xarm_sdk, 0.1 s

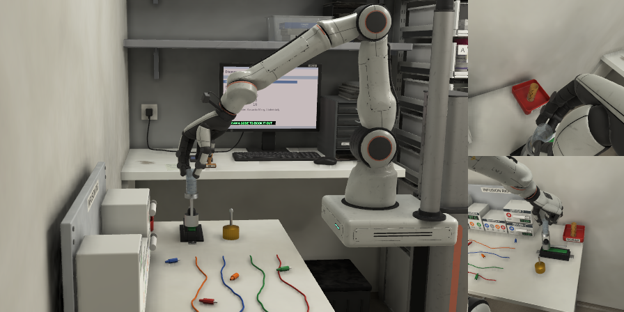R 598 -35 1088, 18 22 -96, 60 -80 -7, 24, tips 21 44 176, 33 89 178, 9 90 177, -15 61 80, -31 59 73. Camera 627 1718 1460, -9 -98 -18, -100 9 1
arm.set_servo_cartesian([597.7, -35.3, 1088.1, -176.0, -15.9, 35.6])
arm.set_gripper_position(150)
arm.move_thumb(21.1, 43.9, 176.0)
arm.move_index(33.3, 88.5, 177.5)
arm.move_middle(8.8, 89.8, 177.5)
arm.move_ring(-14.5, 60.8, 79.6)
arm.move_little(-31.0, 59.3, 72.5)

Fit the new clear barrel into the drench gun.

arm.set_servo_cartesian([597.2, -34.9, 1079.6, -176.0, -15.9, 35.6])
arm.set_gripper_position(54)
arm.move_thumb(22.1, 51.9, 174.0)
arm.move_index(32.6, 84.6, 176.4)
arm.move_middle(8.7, 85.0, 175.7)
arm.move_ring(-14.9, 61.3, 79.3)
arm.move_little(-30.2, 58.8, 73.0)
